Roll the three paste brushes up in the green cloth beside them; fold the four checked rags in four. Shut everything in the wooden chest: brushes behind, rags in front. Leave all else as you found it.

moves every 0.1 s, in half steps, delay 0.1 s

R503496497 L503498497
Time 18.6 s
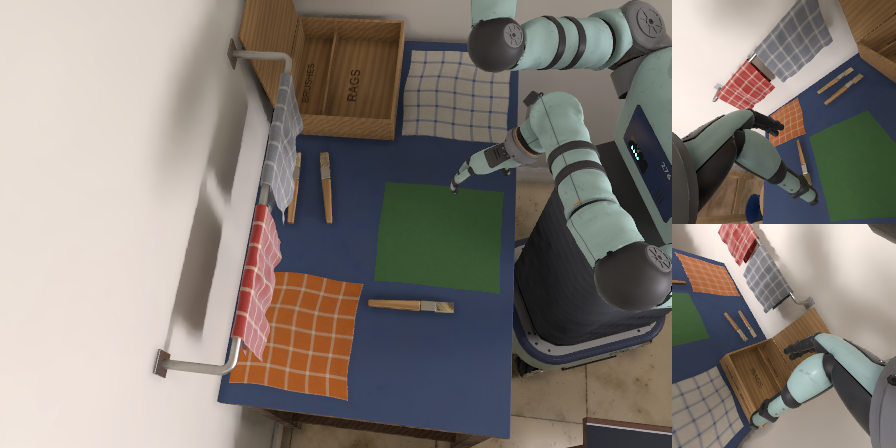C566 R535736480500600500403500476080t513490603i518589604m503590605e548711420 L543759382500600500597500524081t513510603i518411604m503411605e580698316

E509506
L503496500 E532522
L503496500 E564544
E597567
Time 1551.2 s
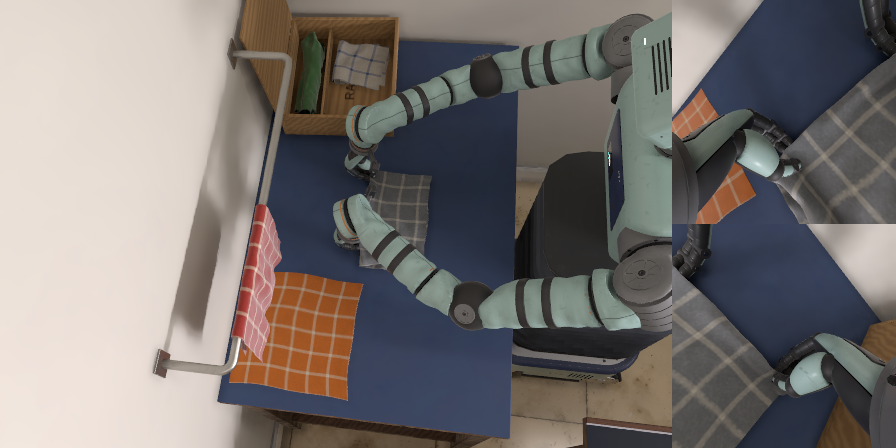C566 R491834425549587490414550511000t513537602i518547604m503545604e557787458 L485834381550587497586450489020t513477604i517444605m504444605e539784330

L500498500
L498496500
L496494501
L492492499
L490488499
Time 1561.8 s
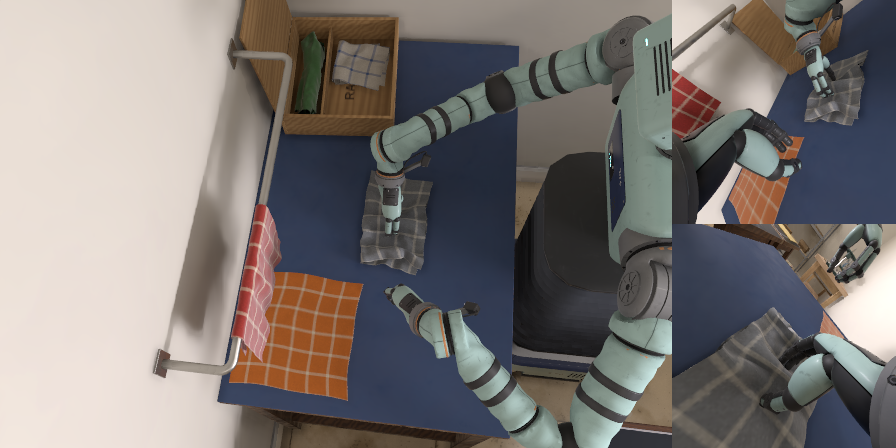C566 R503836396500600500488500401044t513509604i518566605m504566605e566799456 L507809337490599510567514428020t513477604i517445605m504444605e576789267

Rt500505500i500495500m500496500
Rt500505500i500495500m500496500
Rt500505500i500495500m500496500
Rt500505500i500495500m500496500
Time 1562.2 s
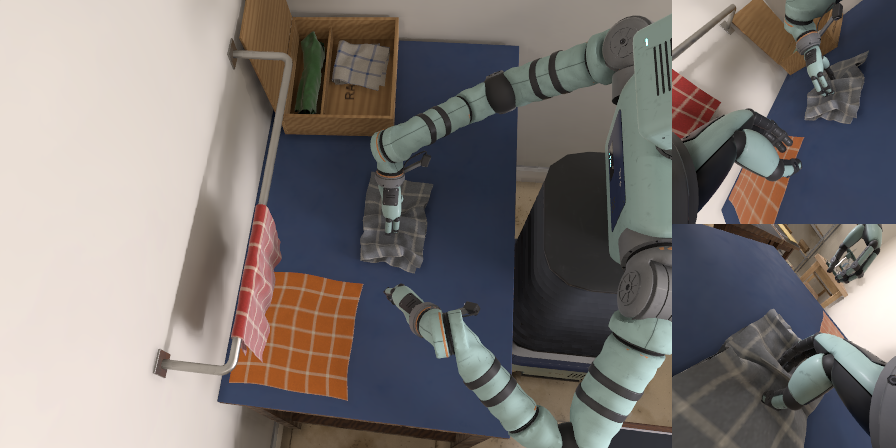C566 R503836396500600500488500401035t512513604i518561605m504562605e566799456 L507809337490599510567514428020t513477604i517445605m504444605e576789267

Rt500505500i500495500m500496500
Rt500505500i500495500m500496500
Rt500505500i500495500m500496500
Rt500505500i500495500m500496501
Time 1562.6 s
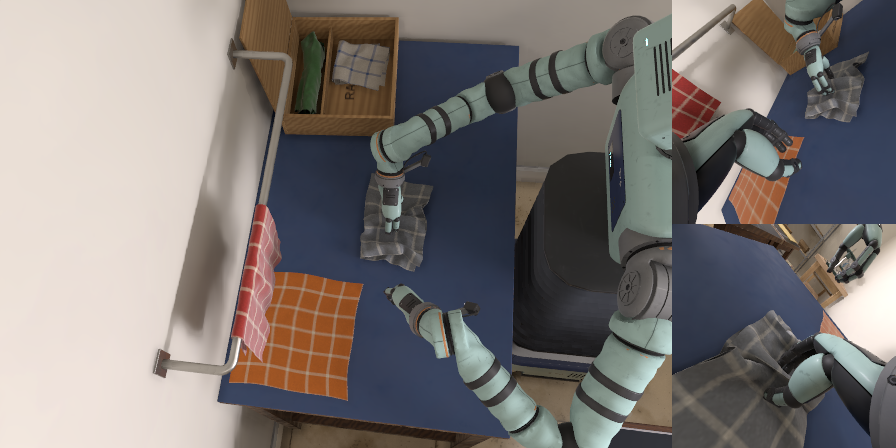C566 R503836396500600500488500401026t512517605i518557605m504557605e566799456 L507809337490599510567514428020t513477604i517445605m504444605e576789267

Rt500505500i500494500m500496501
R503502504t500505500i500494500m500495500
Rt500506500i500494500m500494500
Rt500506500i500494500m500495500
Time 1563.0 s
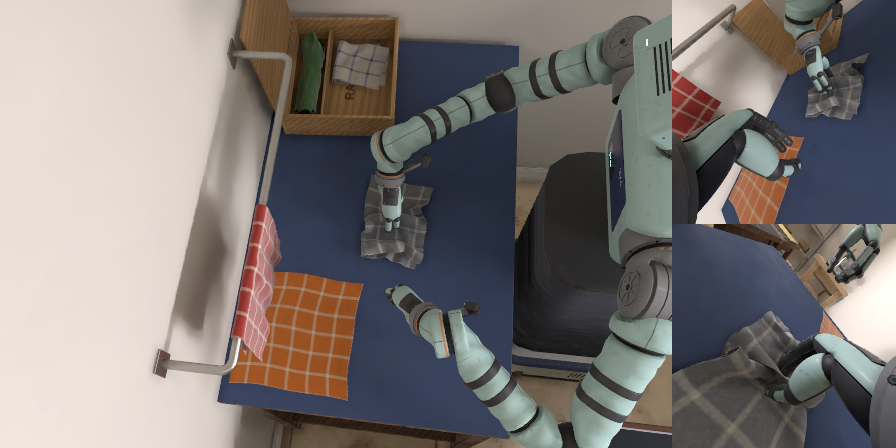C566 R503836396500600500488500401015t512523605i518550606m504550605e566799456 L507809337490599510567514428020t513477604i517445605m504444605e576789267

Rt500506500i500493500m500495500
Rt500506500i500493500m500494500
Rt500506500i500492499m500494500
Rt501507500i500492498m500494500
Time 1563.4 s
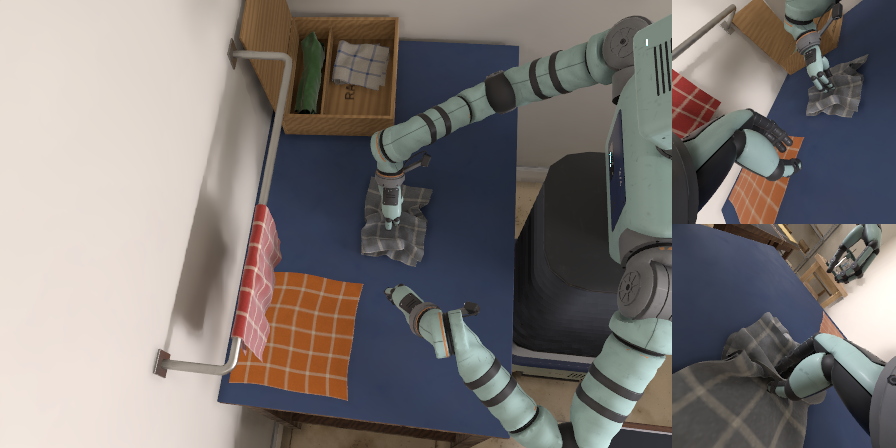C566 R503836396500600500488500401005t512526606i518543606m504544606e566799456 L507809337490599510567514428020t513477604i517445605m504444605e576789267

Rt501504499m500494499
Rt501506499i499497499m500497499
Rt501513497i499494498m500496498
Rt501518494i498491496m500495497
Rt502521493i498489495m500494497
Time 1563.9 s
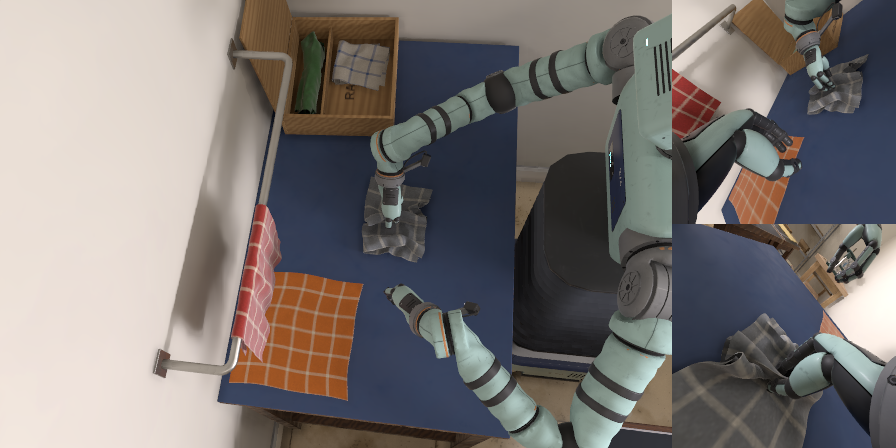C566 R503836396500600500488500401001t512528605i517541605m503542606e566799456 L507809337490599510567514428020t513477604i517445605m504444605e576789267

hold
hold
hold
Rt503520493
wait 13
R502502502
R502498502
R502494502
R502488502
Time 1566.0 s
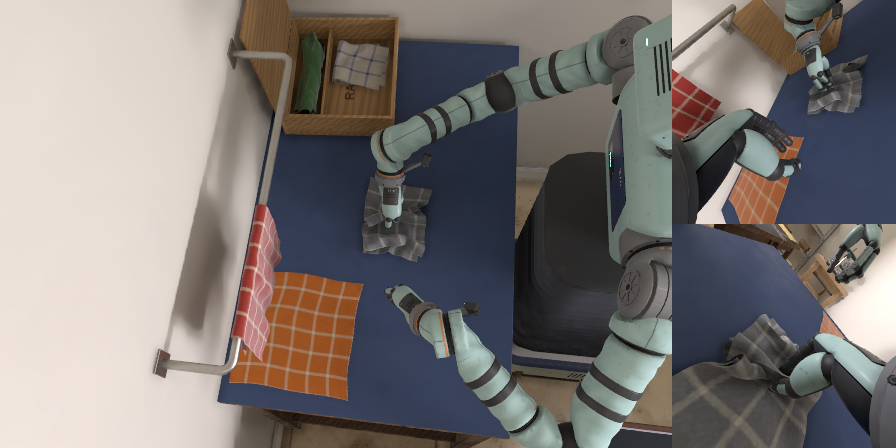C566 R503836396500600500487500401001t511528605i514541605m503542606e566799456 L507809337490599510567514428020t513477604i517445605m504444605e576789267

R502480502
R502476502
R502472502
R502470502
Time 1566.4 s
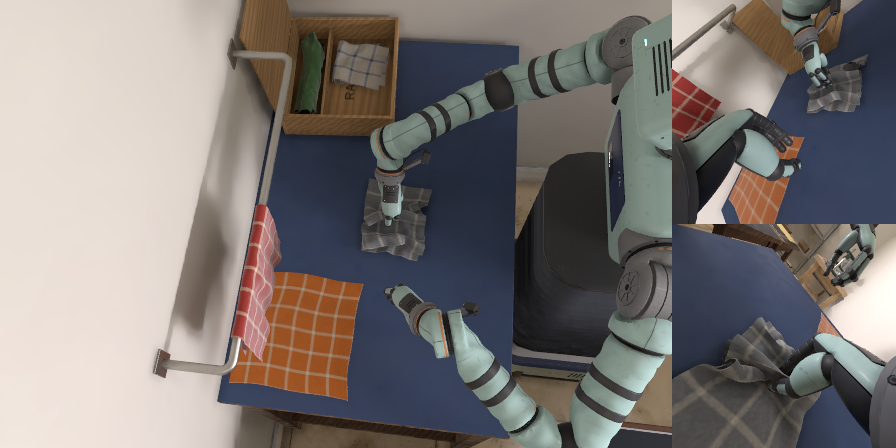C566 R503832396500600500488500401001t511528605i514541605m503541605e565798457 L507809337490599510567514428020t513477604i517445605m504444605e576789267

R502470502
R502468502
R502464502
R503462504
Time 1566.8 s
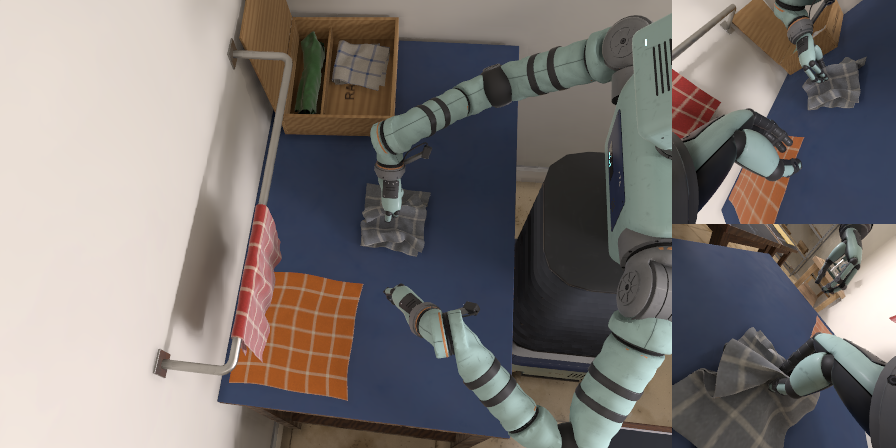C566 R503825397500600500488500401001t511528605i514541605m503541605e563795459 L507809337490599510567514428020t513477604i517445605m504444605e576789267

R503462504500502500500e492490501
R503460504
R503458504
R503460504500502500500
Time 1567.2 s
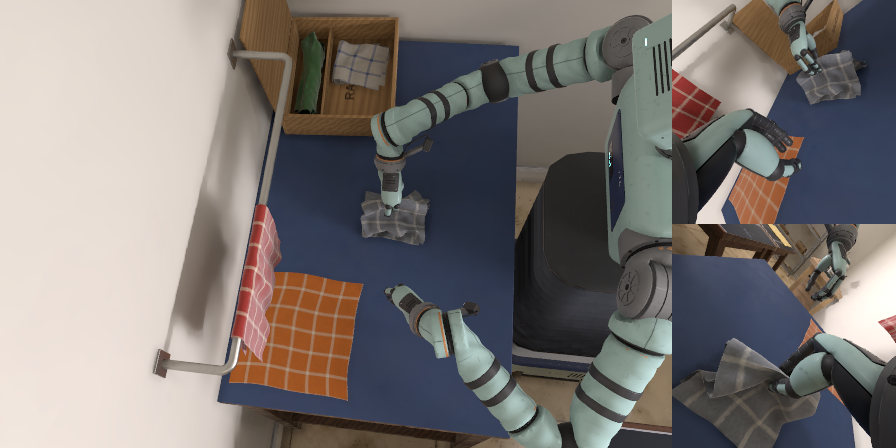C566 R503817397500600500487500401001t511528605i514541605m503541605e562792460 L507809337490599510567514428020t513477604i517445605m504444605e576789267

R503460504
R503460504500502500500
R502462502
R503466504
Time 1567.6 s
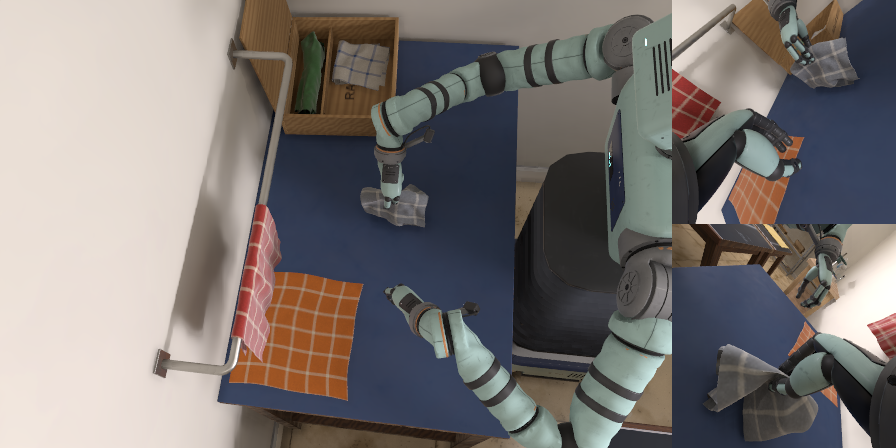C566 R504809397500600500485500401001t511528605i514541605m503541605e559788462 L507809337490599510567514428020t513477604i517445605m504444605e576789267

R503474504
R502482502
R502490502500502500500
hold
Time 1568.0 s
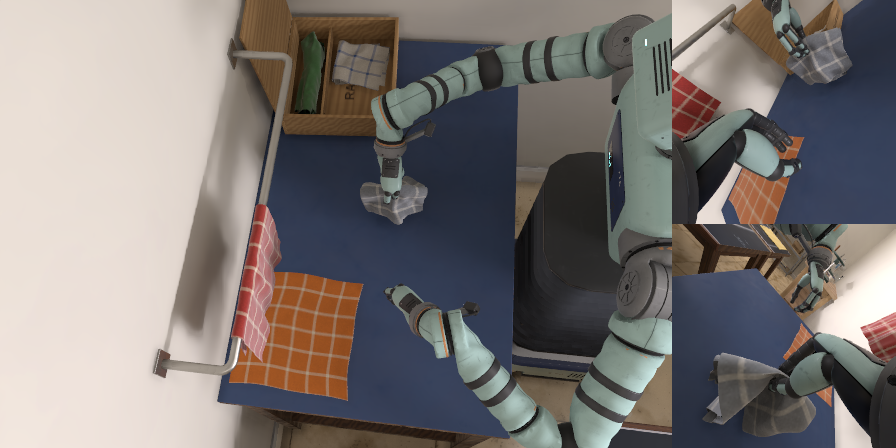C566 R503804398500600500485500401001t511528605i514541605m503541605e558786463 L507809337490599510567514428020t513477604i517445605m504444605e576789267

hold
hold
hold
hold
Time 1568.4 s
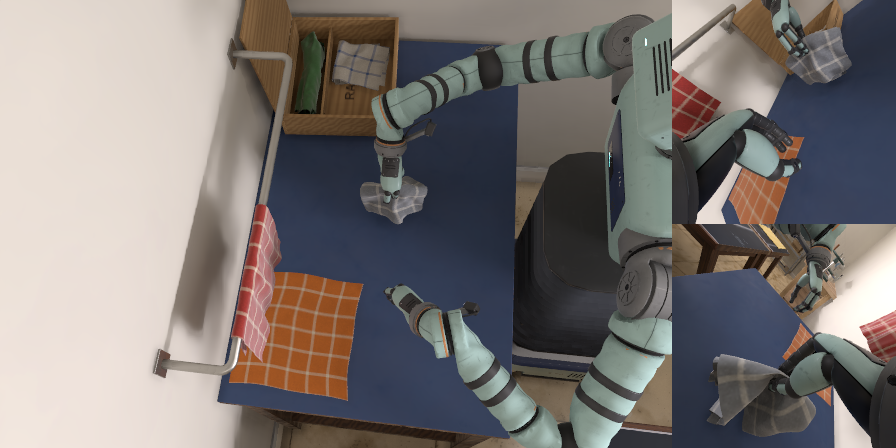C566 R503804398500600500484500401001t511528605i514541605m503541605e558786463 L507809337490599510567514428020t513477604i517445605m504444605e576789267

hold
hold
hold
hold
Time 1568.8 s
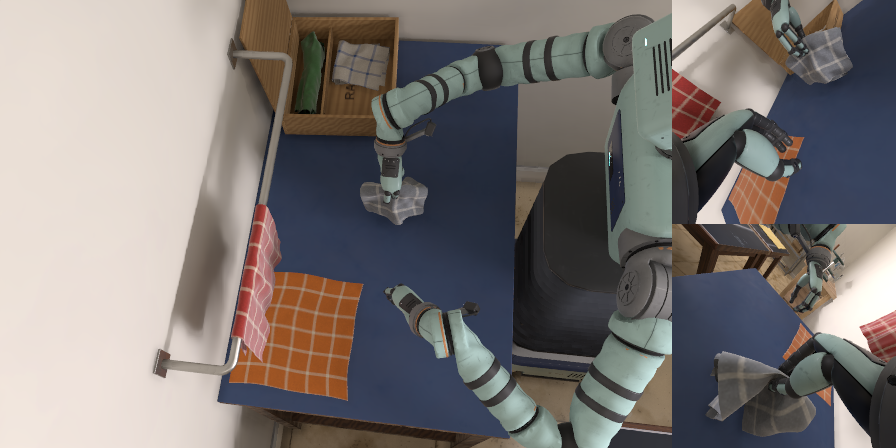C566 R503804398500600500484500401001t511528605i514541605m503541605e558786463 L507809337490599510567514428020t513477604i517445605m504444605e576789267

hold
hold
hold
hold
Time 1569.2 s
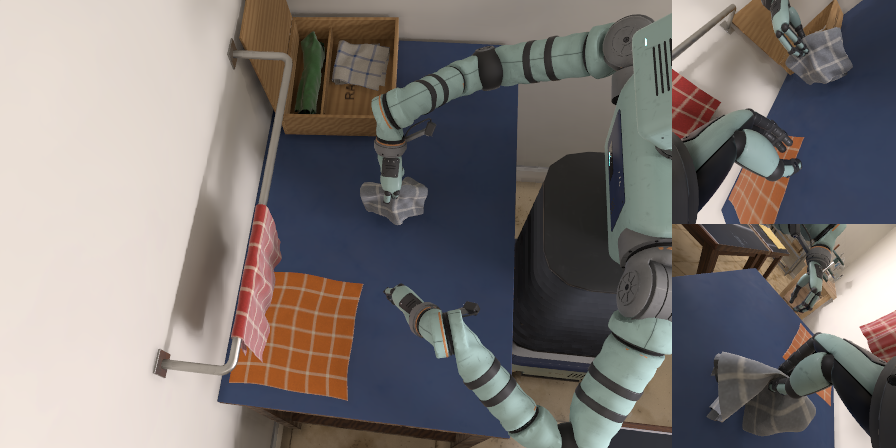C566 R503804398500600500484500401001t511528605i514541605m503541605e558786463 L507809337490599510567514428020t513477604i517445605m504444605e576789267

hold
hold
hold
hold
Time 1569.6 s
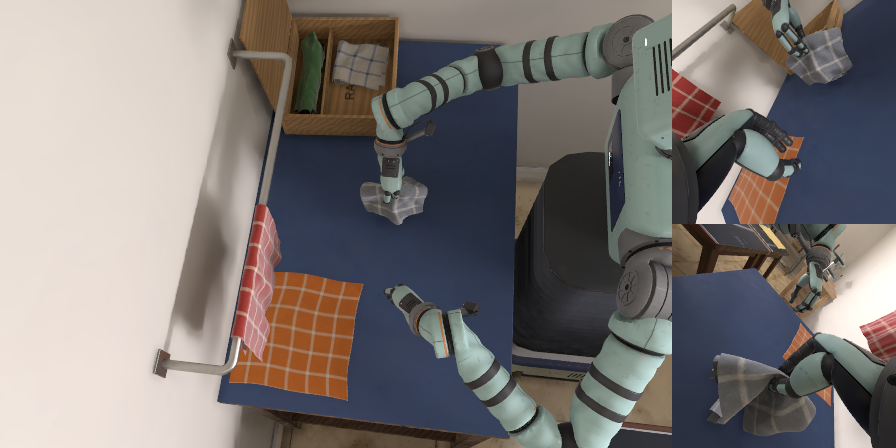C566 R503804398500600500484500401001t511528605i514541605m503541605e558786463 L507809337490599510567514428020t513477604i517445605m504444605e576789267

hold
hold
hold
hold
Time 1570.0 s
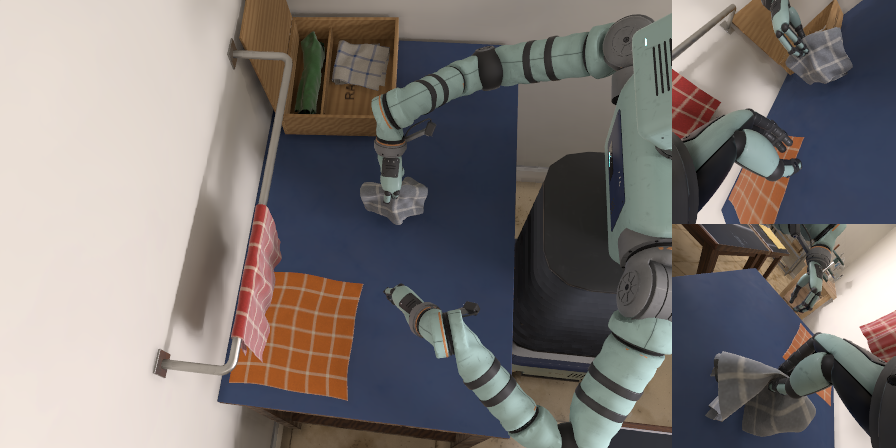C566 R503804398500600500484500401001t511528605i514541605m503541605e558786463 L507809337490599510567514428020t513477604i517445605m504444605e576789267

hold
hold
hold
Re505520475
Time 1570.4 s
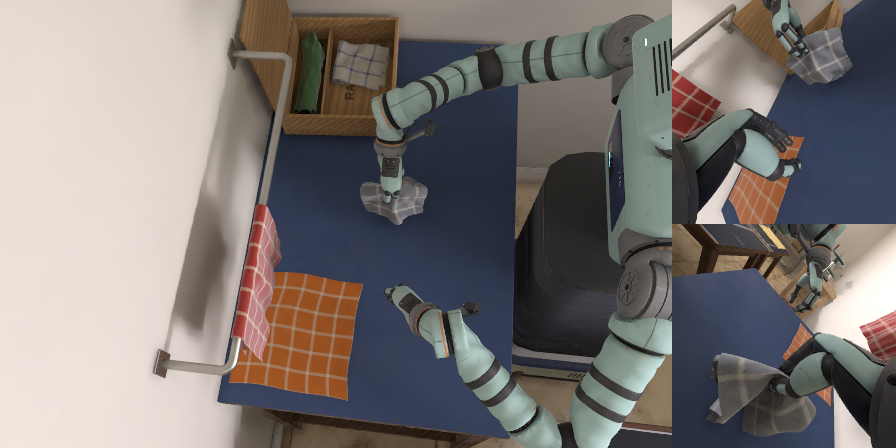C566 R503804398500600500484500401001t511528605i514541605m503541605e558786463 L507809337490599510567514428020t513477604i517445605m504444605e576789267

R502496502e510536450
R502496502e513538442
Re512534438
Re509524448
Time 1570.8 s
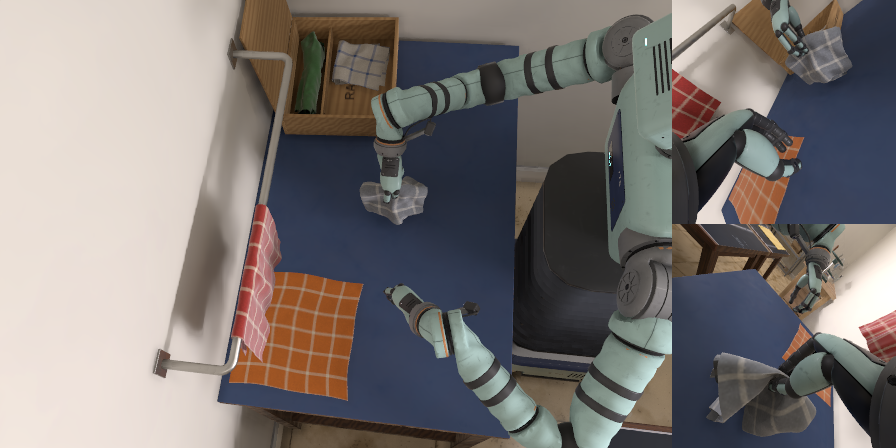C566 R503804398500600500484500401001t511528605i514541605m503541605e561794451 L507809337490599510567514428020t513477604i517445605m504444605e576789267

hold
hold
hold
R505496505500504500500
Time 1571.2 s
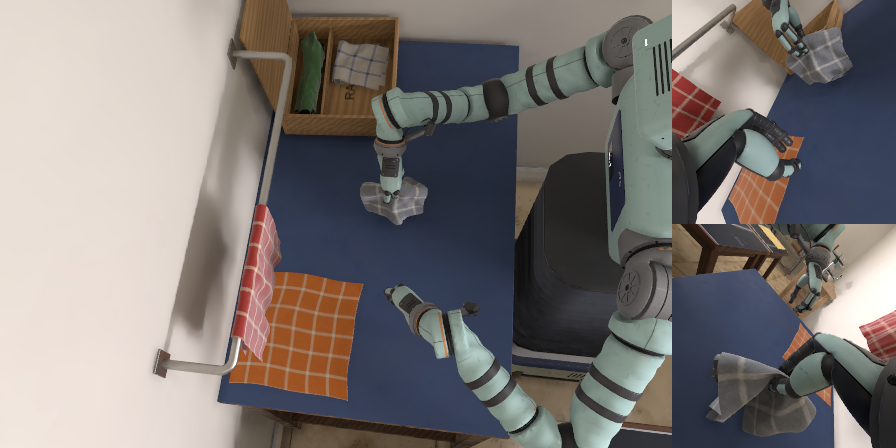C566 R504804398500600500484500401001t511528605i514541605m503541605e562796448 L507809337490599510567514428020t513477604i517445605m504444605e576789267

R508494511502508500500e502500518
R511494521502512502500e504498534
R514492528502518500500e509502537
R515492534504522499500e512506531
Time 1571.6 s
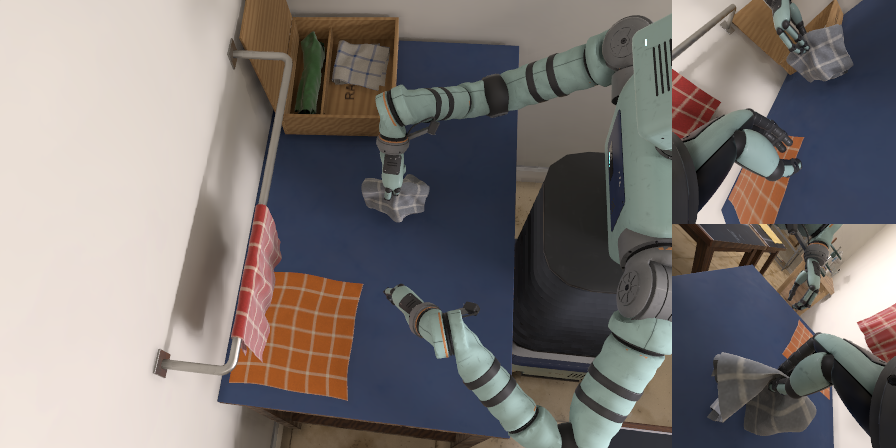C566 R505803401500600501477501403001t511528605i514541605m503541605e563796455 L507809337490599510567514428020t513477604i517445605m504444605e576789267

R515492534504524499500
R517490534504524499500
R517490534504524499500
R515490534504524499500
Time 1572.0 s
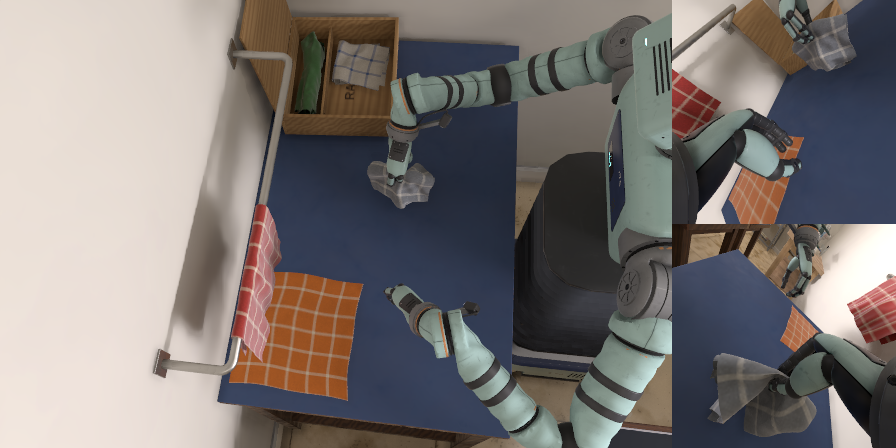C566 R508802408500600505459504409001t511528605i514541605m503541605e567798462 L507809337490599510567514428020t513477604i517445605m504444605e576789267

R515492536504522499500
R517492536504522499500
R517490534504524499500e515504522
R515492534504524499500
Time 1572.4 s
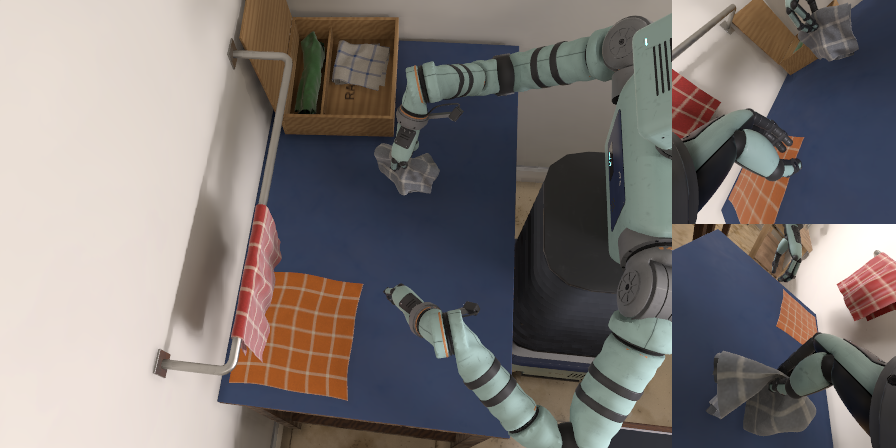C566 R511800417501600508441507419001t511528605i514541605m503541605e570798468 L507809338490599510567514428020t513477604i517445605m504444605e576789267

R515492536504524499500
R515494536504524497500
R515494536506524497500
R515494536506524497500
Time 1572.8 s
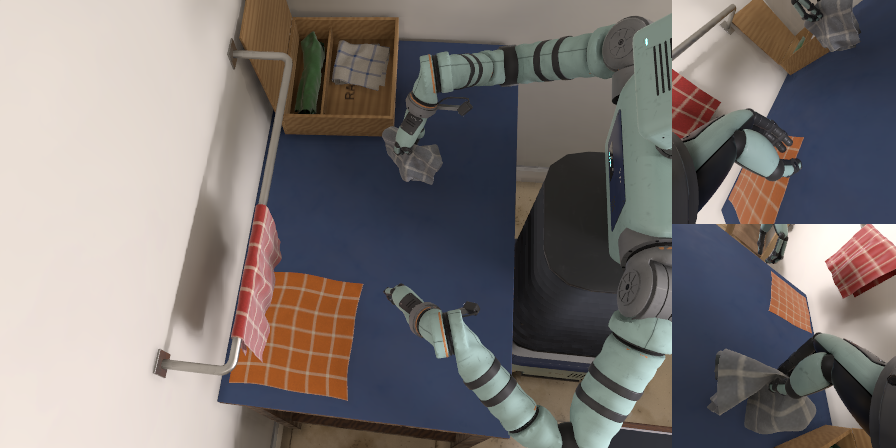C566 R514800424504599510429509430001t511528605i514541605m503541605e573797475 L507809337490599510567514428020t513477604i517445605m504444605e576789267

R515494536504522497500e511494525
R515494536504522497500e511494523
R515494536504524497500e512490527
R515494536504524497500e512488527
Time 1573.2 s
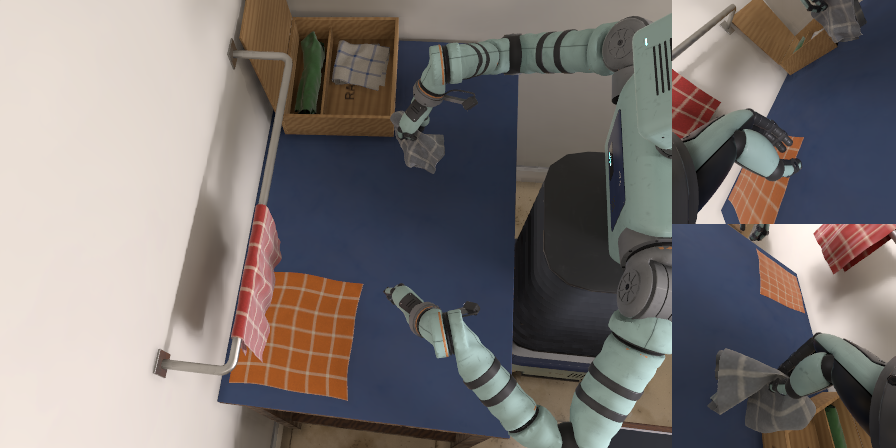C566 R517799432507599512418513445001t511528605i514541605m503541605e576795481 L507809338490599510567514428020t513477604i517445605m504444605e576789267

R515494536506524497500e512486527
R515494538506524497500e512484529
R515494538504524497500e512484529
R513494539503524496500e512482527
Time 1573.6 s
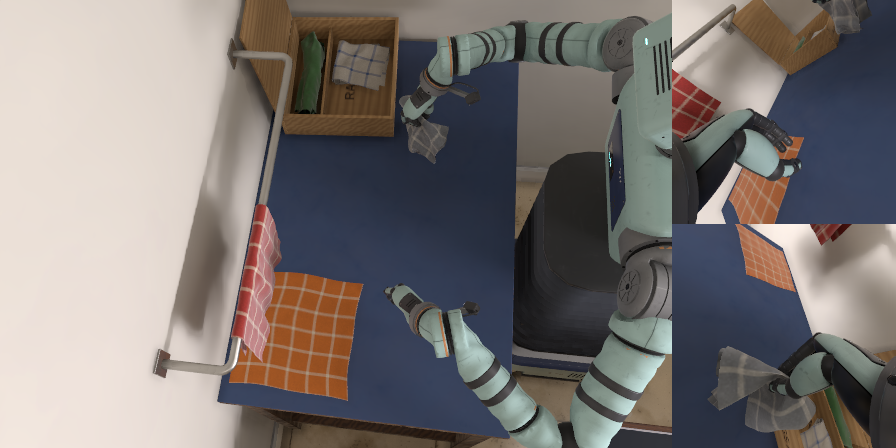C566 R520798440511598513409516461001t510528605i514541605m503541606e579792488 L507809338490599510567514428020t513477604i517445605m504444605e576789267

R511496539503524496500
R511498541505522495500
R510500543505522495500
R508498543503524496500
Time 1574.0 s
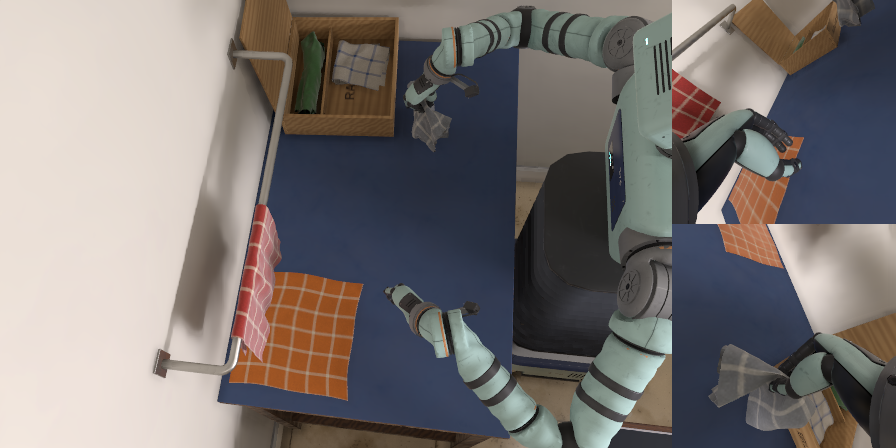C566 R522798449517598514404520479001t510528605i514541605m503541606e582788494 L507809338490599510567514428020t513477604i517445605m504444605e576789267

R508500543503524494500e513484522
R510500545503524494500e513484521
R510500545503524494500e513482521
R509500541505522495500
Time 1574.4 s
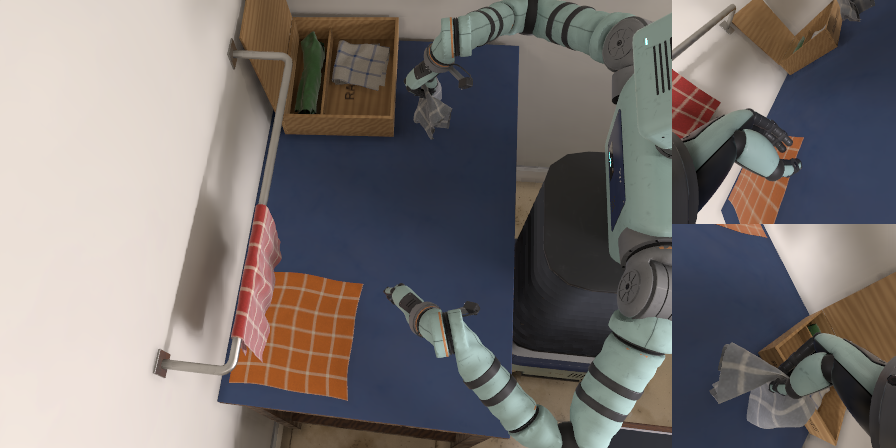C566 R524799459524596512403524497001t510528605i514541605m503541606e586783499 L507809338490599510567514427020t513477604i517445605m504444605e576789267

R507498537505518495500
R506498528501514496500
R504498518502510498500
hold
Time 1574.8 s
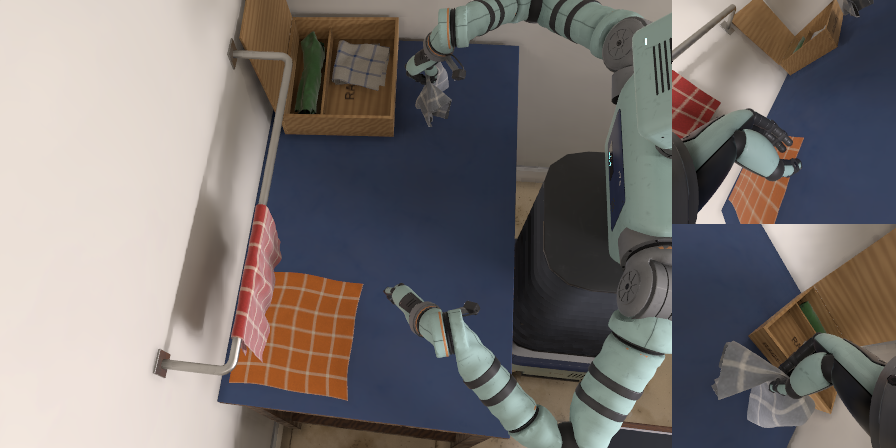C566 R525799466529595511404528510001t510528605i514541605m503541606e588780503 L507809338490599510567514427020t513477604i517445605m504444605e576789267

R502496502
hold
hold
hold
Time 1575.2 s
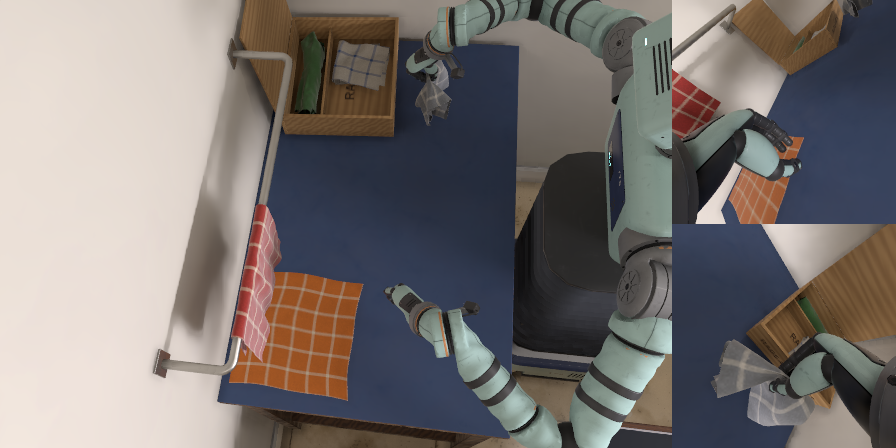C566 R525799467529595511405528512001t510528605i514541605m503541606e588780503 L507809338490599510567514428020t513477604i517445605m504444605e576789267

hold
hold
R502498498
hold
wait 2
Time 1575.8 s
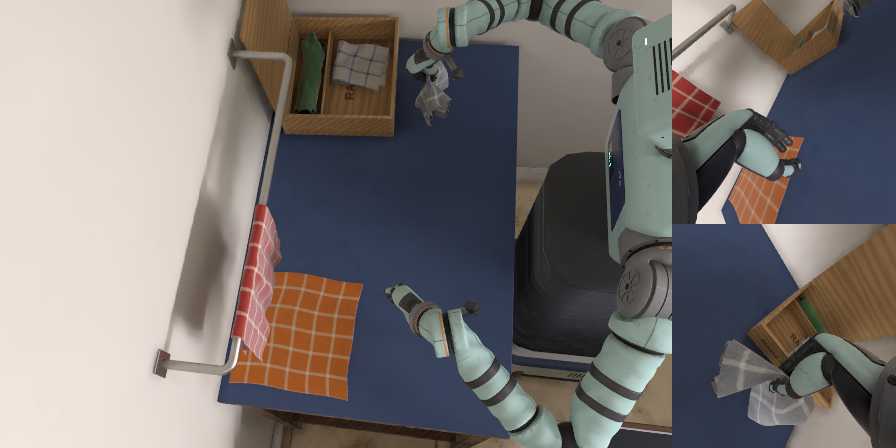C566 R525799467529595511405528512001t510528605i514541605m503541606e588780503 L507809338490599510567514427020t513477604i517445605m504444605e576789267

R498498502
R493502505
R483508510498500498500
R478510513497500496500e486518482
R472510514499502496500e481518478
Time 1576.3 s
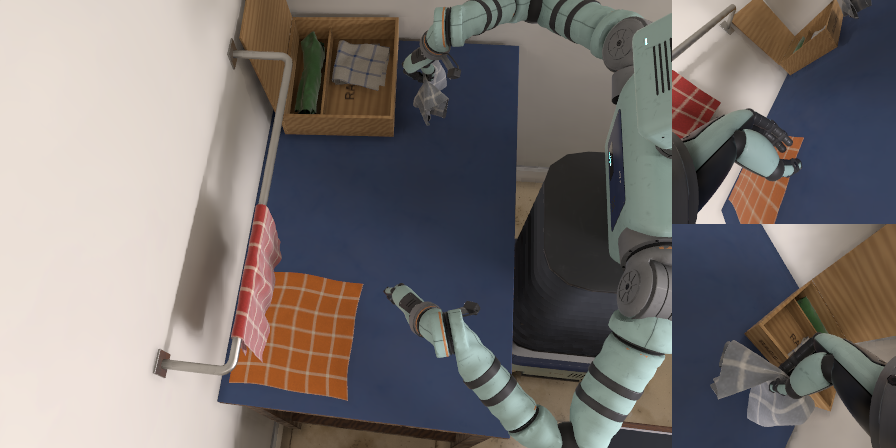C566 R522801469530595510405529511001t510528605i514541605m503541606e586782500 L507809338490599510567514428020t513477604i517445605m504444605e576789267

R468512514499502496500
R468512514497500496500
R467510512496500497500
R465508511496502497500
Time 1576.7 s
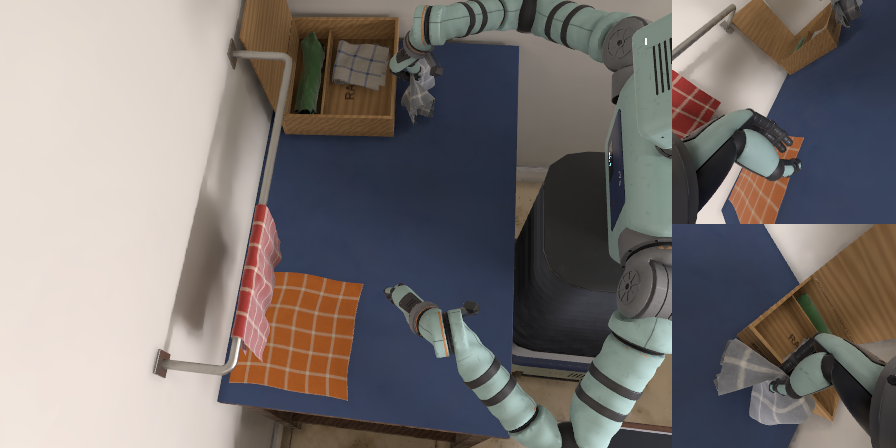C566 R515804472534594508406533511001t510528605i514541605m503541605e582784496 L507809338490599510567514428020t513477604i517445605m504444605e576789267

R465506511496502497500
R465508509496502499500
R465506509496502499500
R465506509e472504471
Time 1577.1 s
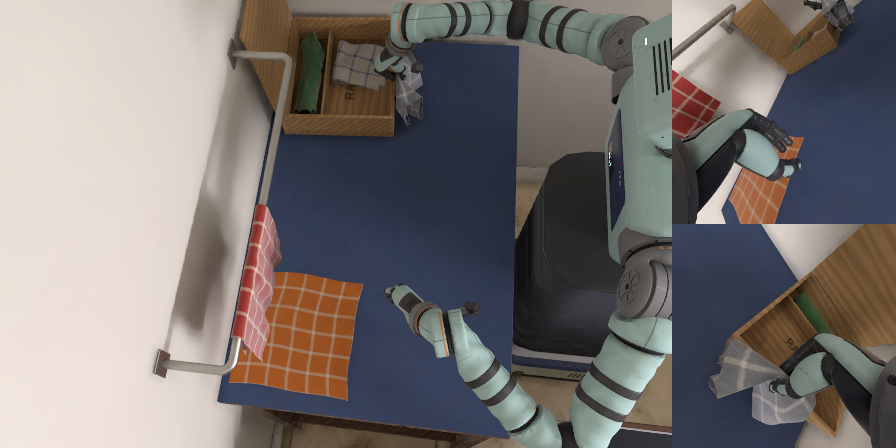C566 R506806474537593504408537511001t510528605i514541605m503541605e576784492 L507809338490599510567514428020t513477604i517445605m504444605e576789267

R467504508498500500500
R469504506498502500500
R468504504498502502500
R466504504498500502500
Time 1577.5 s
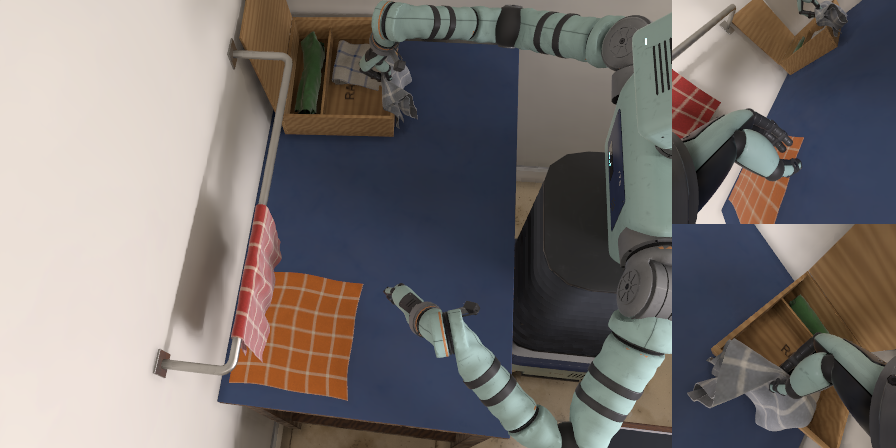C566 R498808475539592501408538512001t510528605i514541605m503541606e570783487 L507809338490599510567514428020t513477604i517445605m504444605e576789267

R468504504498500502500
R468504504
R470506504
R472508504501502504500
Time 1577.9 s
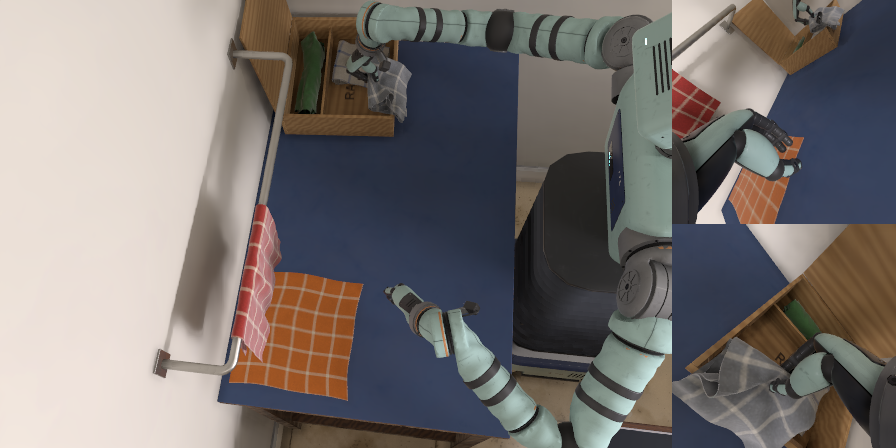C566 R491810476538592500408538511001t510528605i514541605m503541606e565781482 L507809338490599510567514428020t513477604i517445605m504444605e576789267

R476508503499502506500
R478510503499500506500
R480512505501500506500
R480514505503500508500
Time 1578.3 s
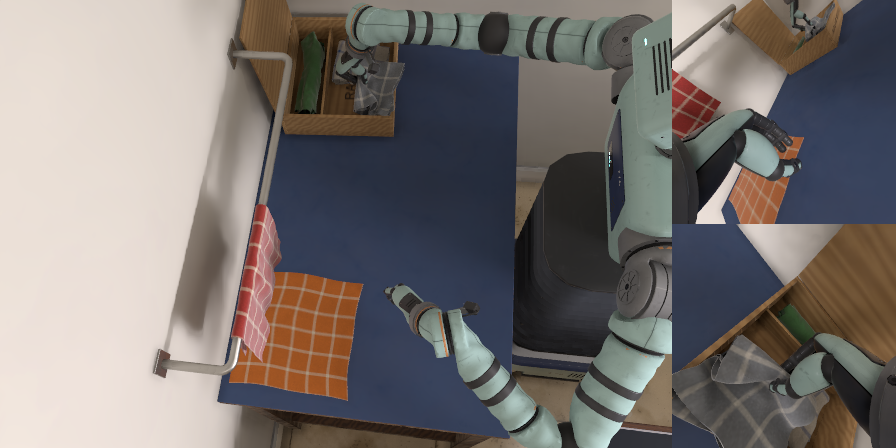C566 R484813477535594499407535512001t510528605i514541605m503541606e562779480 L507809338490599510567514428020t513477604i517445605m504444605e576789267

R480514503501500508500
R482512502501500506500
R484510502501500506500
R488506502
